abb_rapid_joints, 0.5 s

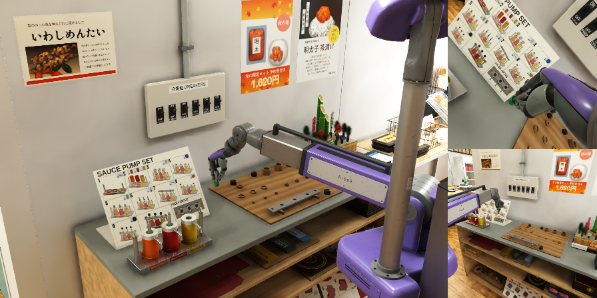R joints -29 97 143 1 -60 -3, 680 371 201, 1 -1 -100, 85 52 0, 0, tips 15 41 122, 24 60 122, 4 46 120, -8 28 64, -17 31 57. Torso joints 630. Base. Camera -790 948 925, 86 -35 -36, -38 -92 0
MoveAbsJ [-29.0,96.7,143.1,1.2,-59.6,-2.8], vmax, fine, tool0;
g_MoveTo 0.0;
Set_thumb [14.5,40.8,121.6];
Set_index [24.0,60.2,122.3];
Set_middle [4.3,45.9,120.4];
Set_ring [-7.9,28.5,64.4];
Set_little [-17.0,31.1,56.5];
Set_torso [630.0];
Set_base [0.0,0.0,0.0];

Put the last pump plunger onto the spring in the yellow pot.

MoveAbsJ [-39.0,96.3,142.9,1.1,-59.4,-2.4], vmax, fine, tool0;
g_MoveTo 0.5;
Set_thumb [18.0,57.6,114.4];
Set_index [21.5,47.6,118.3];
Set_middle [4.9,40.8,117.5];
Set_ring [-8.0,28.6,62.9];
Set_little [-16.6,31.2,57.3];
